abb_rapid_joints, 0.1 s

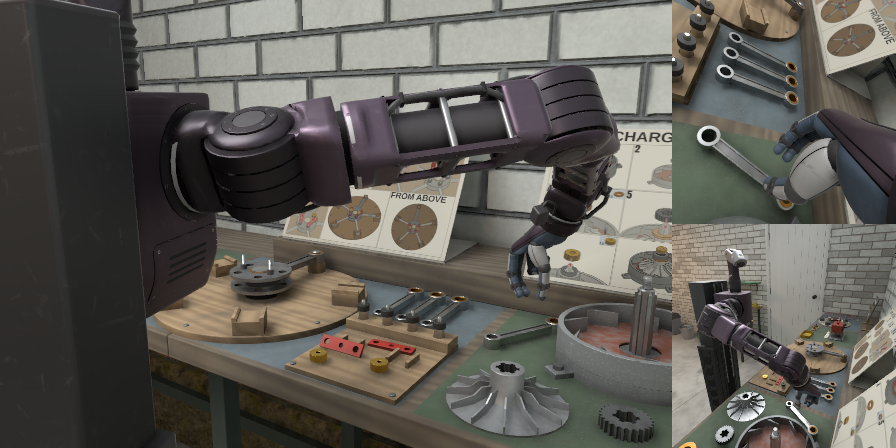R joints -64 114 37 71 137 -52 -63, 484 -427 79, -12 -12 -99, 69 70 -17, 25, tips 13 21 105, 20 58 105, 5 58 105, -9 34 55, -18 33 50. Torso joints 644. Base. Camera -433 -420 384, 92 33 -22, 33 -94 -1
MoveAbsJ [-64.0,113.7,37.1,71.4,136.7,-51.6,-63.0], vmax, fine, tool0;
g_MoveTo 25.1;
Set_thumb [12.6,20.6,104.7];
Set_index [19.8,58.3,105.3];
Set_middle [5.2,58.4,105.4];
Set_ring [-8.5,33.9,55.2];
Set_little [-17.5,33.1,50.1];
Set_torso [644.0];
Set_base [0.0,0.0,0.0];

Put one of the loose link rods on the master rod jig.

MoveAbsJ [-67.7,115.5,34.4,70.0,142.3,-47.1,-67.8], vmax, fine, tool0;
g_MoveTo 25.3;
Set_thumb [12.7,20.5,104.7];
Set_middle [5.2,58.6,105.5];
Set_ring [-8.6,34.0,54.9];
Set_little [-18.0,32.7,50.3];
